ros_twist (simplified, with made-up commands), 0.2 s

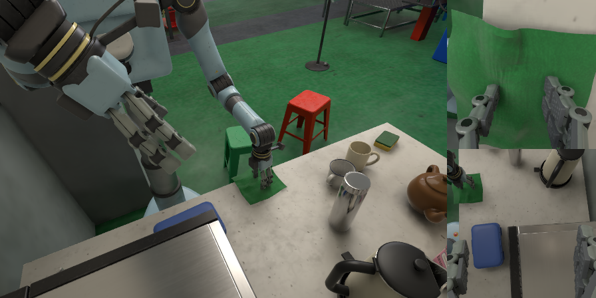R 643 39 543, 6 53 -85, 100 -2 6, 104. L 383 348 10, 0 0 -100, 99 14 0, 50. Camera 939 10 768, -70 25 -67, 39 92 -7

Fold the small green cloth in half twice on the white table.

right_twist: {linear: {x: 0.000, y: 0.000, z: 0.000}, angular: {x: 0.00, y: 0.00, z: 0.00}}
right_gripper: {position: 0.103}
left_twist: {linear: {x: -0.028, y: -0.001, z: 0.078}, angular: {x: 0.03, y: -0.15, z: 0.00}}
left_gripper: {position: 0.050}
